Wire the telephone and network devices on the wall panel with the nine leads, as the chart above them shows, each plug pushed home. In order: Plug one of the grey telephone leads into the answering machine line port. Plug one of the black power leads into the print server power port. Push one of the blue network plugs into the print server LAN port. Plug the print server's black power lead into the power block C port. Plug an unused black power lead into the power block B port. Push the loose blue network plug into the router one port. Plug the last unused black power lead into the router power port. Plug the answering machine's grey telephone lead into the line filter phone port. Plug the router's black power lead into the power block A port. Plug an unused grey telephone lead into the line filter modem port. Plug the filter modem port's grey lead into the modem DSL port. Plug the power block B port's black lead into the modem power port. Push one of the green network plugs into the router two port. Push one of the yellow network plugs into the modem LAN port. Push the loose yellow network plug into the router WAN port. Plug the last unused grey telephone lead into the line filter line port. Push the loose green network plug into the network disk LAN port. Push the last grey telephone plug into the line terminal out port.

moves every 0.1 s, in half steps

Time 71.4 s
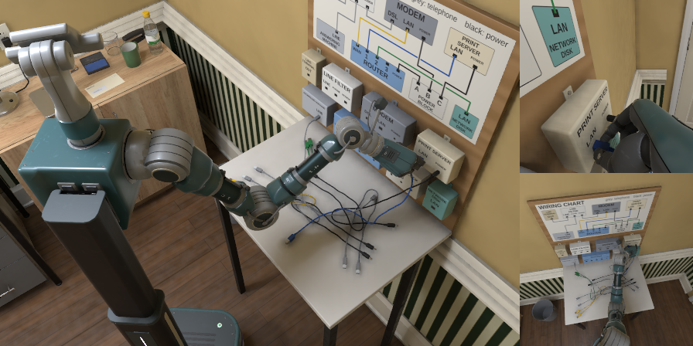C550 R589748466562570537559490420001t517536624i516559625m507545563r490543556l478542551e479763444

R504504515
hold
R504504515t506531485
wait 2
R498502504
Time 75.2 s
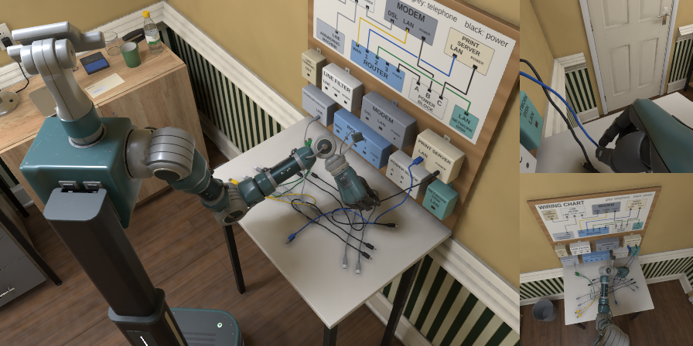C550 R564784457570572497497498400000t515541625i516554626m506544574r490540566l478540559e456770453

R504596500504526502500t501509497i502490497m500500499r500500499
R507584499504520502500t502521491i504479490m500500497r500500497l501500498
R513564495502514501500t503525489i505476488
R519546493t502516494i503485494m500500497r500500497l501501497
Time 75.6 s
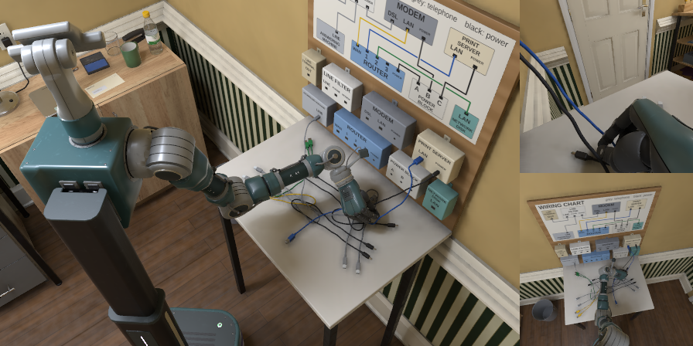C550 R567801457568572488484499401000t514543624i517551625m506544571r490540563l479540557e460768457

R518526495t504525488i505476488m500500497r500500497
Rt505533482i505467480m500500497l501500498
Rm500500497r500500497l500500498
R496498498m500500497l500500498
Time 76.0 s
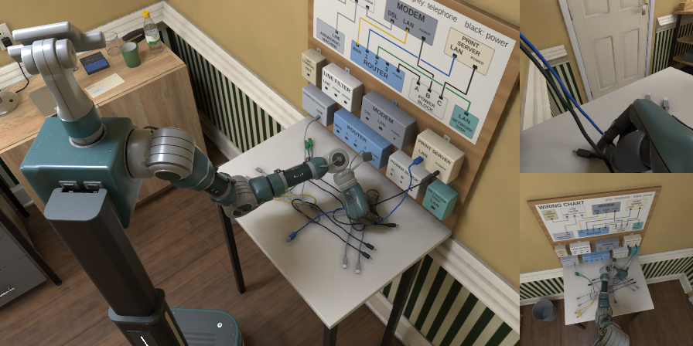C550 R569803457568572488484499401000t510546622i518549625m506544568r490540561l479540555e462767457

Ri506470481m500500497r500501497l500500498
Rt509521488i503485490m500500497r500501497l500501498
Rm500500497l500501498
Rm500500497r500501498l500501498
Rt510518491i503487492m500500498r500501499l500500499
Rt507504499i500500498m500499501r500499502l500500501
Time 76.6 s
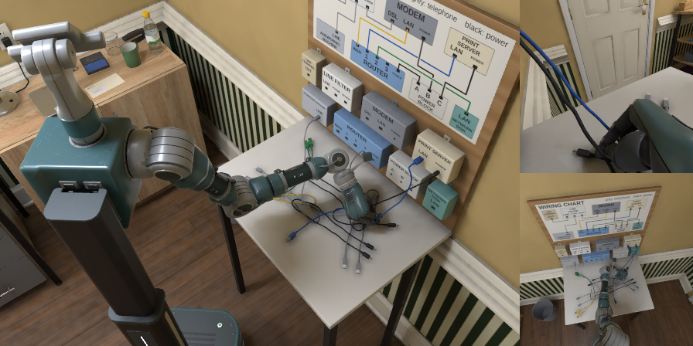C550 R569803457568572488484499401000t509554619i519537619m506546565r490541556l478541551e463767457

Rt505484505i498519503m500498506r500499504l501498506
Rt506476506i497527505m500499505r500499508l501498507
hold
Rm500499505l500500503
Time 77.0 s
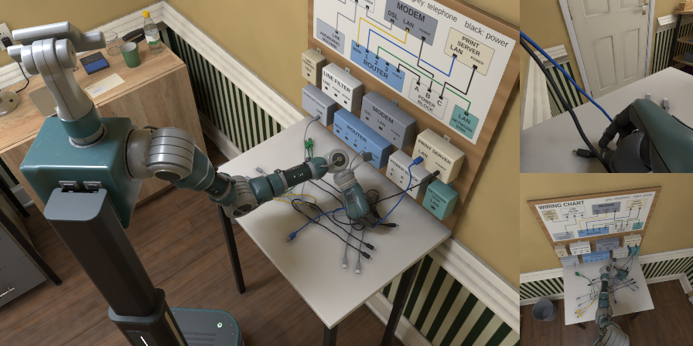C550 R569803457568572488484499401000t512536624i517558623m506545570r490540564l479539558e462767457

Ri498507502m500499504r500500502l500500502
Rt501498499i498501501r500500502
R504498497i499500501
R521498497501498498500
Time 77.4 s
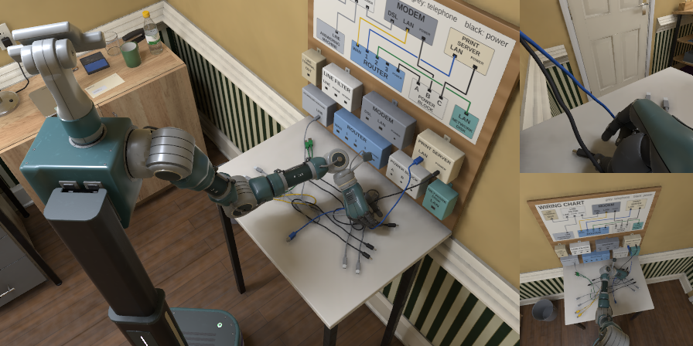C550 R569803457568572488484499401009t515530624i515564625m506544574r490540566l479539560e463767457

R536502495503496499500t500499500
R538512494503494499500
R527520495
R512522497500496500500
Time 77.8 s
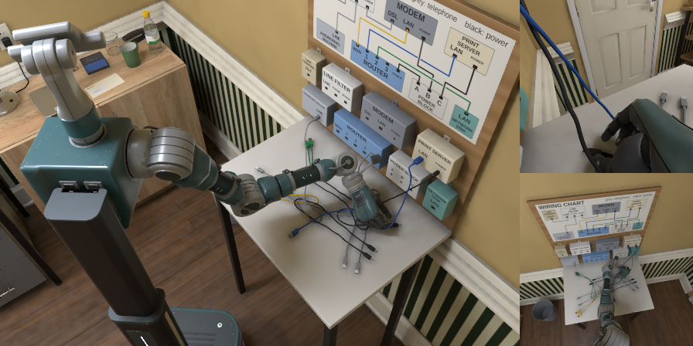C550 R576806456569572491487500401010t515529624i515564625m506544574r490540566l479539560e469765456

R503522499
R498518499
R496512498i499501500
R496510498
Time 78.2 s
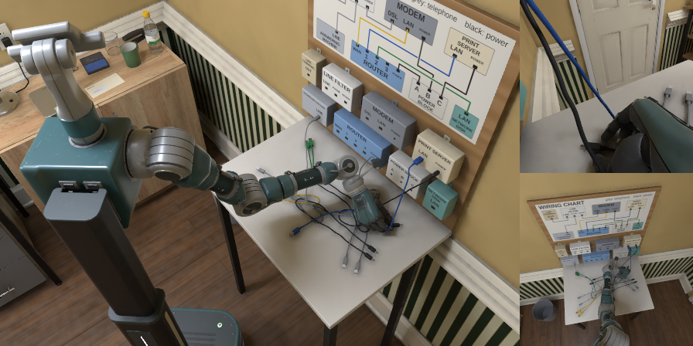C550 R577809456569572492488500401010t515529624i515564625m506544574r490540566l479539560e470764456

R497510496
hold
hold
hold
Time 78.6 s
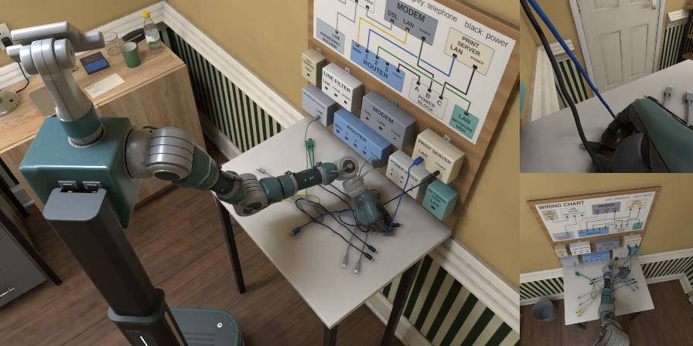C550 R577810456569572492488500401010t515529624i515564625m506544574r490540566l479539559e470764456

R496488498
R498470499
R501454498
R504452497
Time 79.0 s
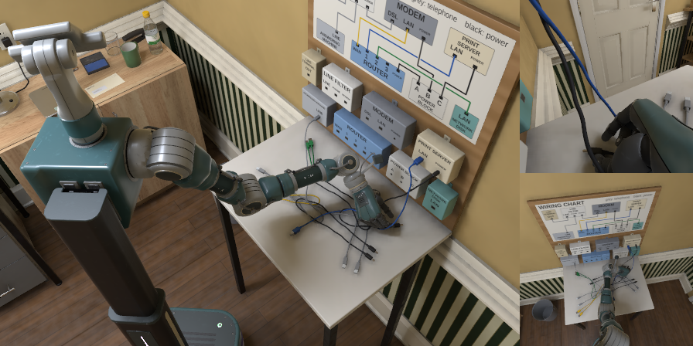C550 R577804456569572492488500401010t515529624i515565625m506544574r490540566l479539560e469764456

R508482497
R512518497
R508536497
R503532499
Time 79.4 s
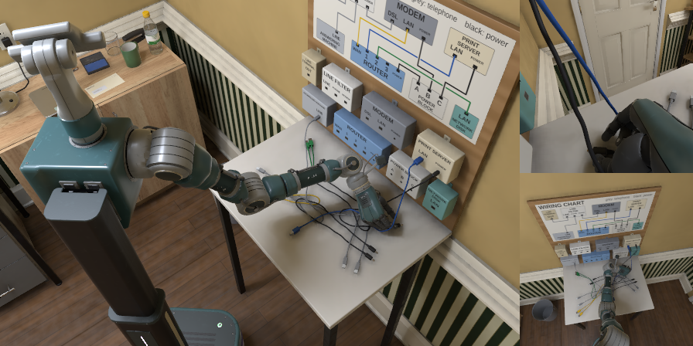C550 R580807456569572492488500401010t515529624i515565625m506544574r490540566l479539560e472763456

R496524498
R496516498i500499500
hold
hold
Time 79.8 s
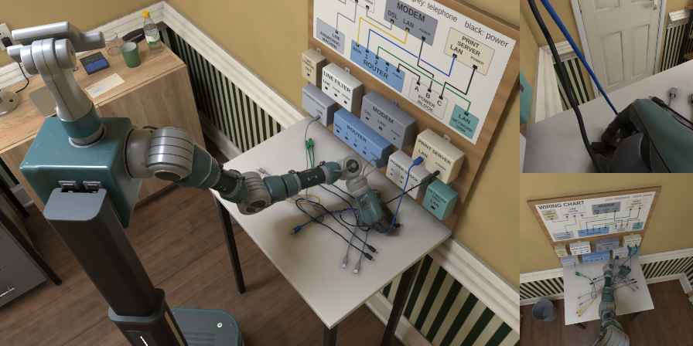C550 R580809456569572492488500401010t515529624i515564625m506544574r490540566l479539560e473763456

hold
Rt500501500i500501500
hold
R499502497498500499500
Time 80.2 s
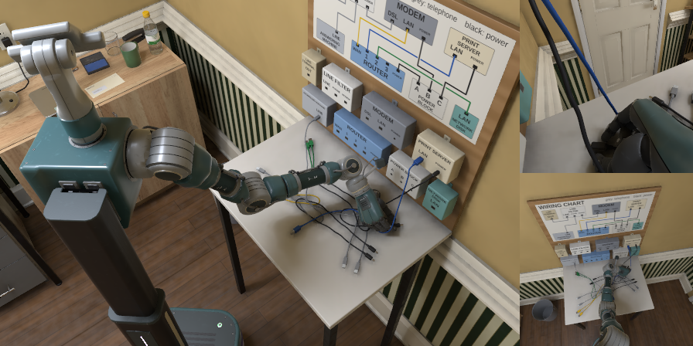C550 R580810456569572492488500401009t515530624i515564625m506544574r490540566l479539560e473763456

R499500497494500499500
R501498498494500499500
hold
R499500497t500499501i499501500l500500499
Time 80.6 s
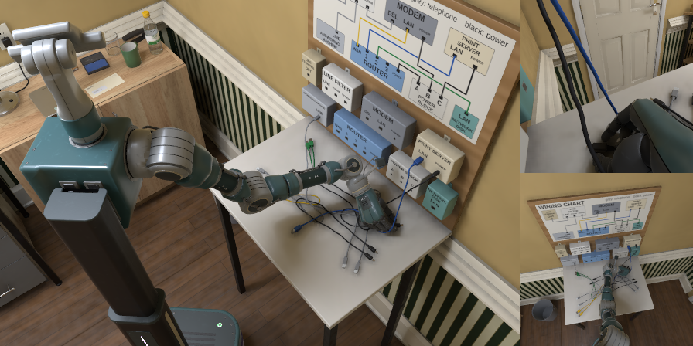C550 R580809456569572489488496401009t515530624i515564625m506544574r490540566l479539560e474762456

R498502499t500500501i499499500
Rt500505500i500495500
R498502499t500506500l500500501
Rt500507499i501494500
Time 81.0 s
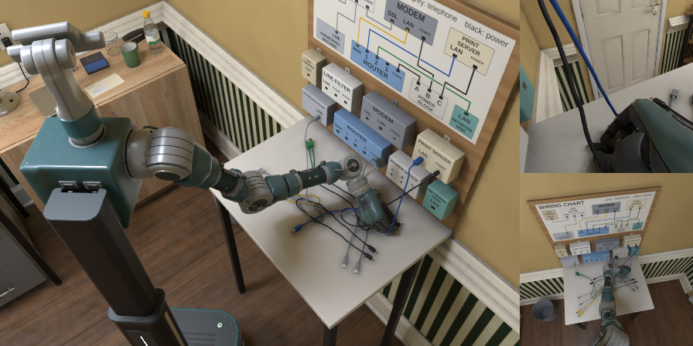C550 R580810456569572489488496401003t516534625i515560626m506544574r490540566l479539560e474762456

Rt499506500i501494500
Rt499503500i500498500
Rt499508498i501492498m500500499r500500499l500500499
Rt501517494i503483494m500500497r500500497l500500497
